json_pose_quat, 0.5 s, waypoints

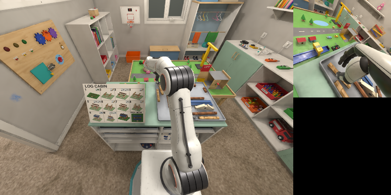R 765 17 72, 2 0 -100, 44 -90 1, 29, tips 21 41 177, 34 92 178, 9 92 178, -14 57 94, -31 56 85. Base. Head 0 48. Camera 21 157 692, 67 0 -74, 0 -100 0
{"arm": {"position": [0.765, 0.017, 0.072], "rotation": [0.003, 0.974, 0.227, 0.007], "gripper": 0.029, "thumb": [0.021, 0.041, 0.177], "index": [0.034, 0.092, 0.178], "middle": [0.009, 0.092, 0.178], "ring": [-0.014, 0.057, 0.094], "little": [-0.031, 0.056, 0.085]}, "base": [0.000, 0.000, 0.000], "head": [0.001, 0.837]}

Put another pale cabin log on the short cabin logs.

{"arm": {"position": [0.751, 0.018, 0.071], "rotation": [0.001, 0.996, 0.084, -0.002], "little": [-0.030, 0.056, 0.085]}, "head": [-0.001, 0.836]}
